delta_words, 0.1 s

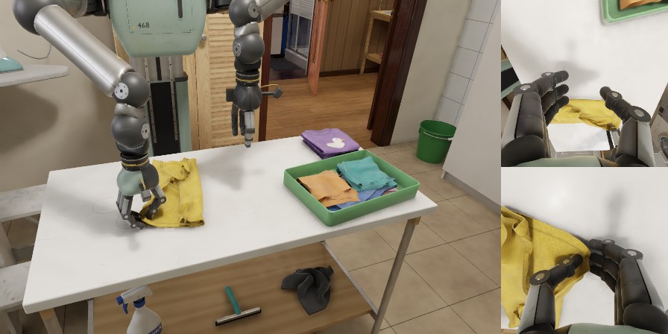R -241 557 685, 0 100 0, -86 0 -51, 8, tips 0 -11 141, 23 15 145, 0 15 145, -23 14 145. L 0 428 884, -1 100 0, 19 0 -98, 48, tips 0 34 145, 23 -33 147, 0 -33 147, -23 -32 147. Base. Camera 1374, 2 51 86, 100 -3 0

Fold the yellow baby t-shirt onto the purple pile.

R right 1 close 7t500503500i500497500m500497500r500497500 L right 0 open 1t500500500i500500500m500500500r500500500 B500500500
